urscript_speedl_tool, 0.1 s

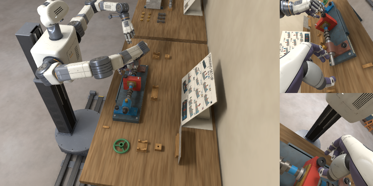R -94 978 1067, -1 100 0, -99 -1 15, 22, tips 14 21 124, 15 72 125, 6 43 73, -10 41 65, -21 39 59. L -76 938 1391, 26 97 3, -10 -1 100, 48, tips 15 -15 124, 24 -78 125, 6 -78 125, -10 -41 66, -22 -39 60. Base. Camera 1145, 0 74 68, 100 0 0

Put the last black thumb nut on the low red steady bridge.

speedl(in_tool([0.001, 0.000, -0.035, 0.00, 0.00, 0.00]), a=5) # right
rq_move(198) # right
set_thumb([0.000, 0.000, 0.000]) # right
set_index([0.000, 0.000, 0.000]) # right
set_middle([0.000, 0.000, 0.000]) # right
set_ring([0.000, 0.000, 0.000]) # right
set_little([0.000, 0.000, 0.000]) # right
speedl(in_tool([0.000, 0.000, 0.000, 0.00, 0.00, 0.00]), a=5) # left
rq_move(127) # left
set_thumb([0.000, 0.000, 0.000]) # left
set_index([0.000, 0.000, 0.000]) # left
set_middle([0.000, 0.000, 0.000]) # left
set_ring([0.000, 0.000, 0.000]) # left
set_little([0.000, 0.000, 0.000]) # left
set_base([0.000, 0.000, 0.00])
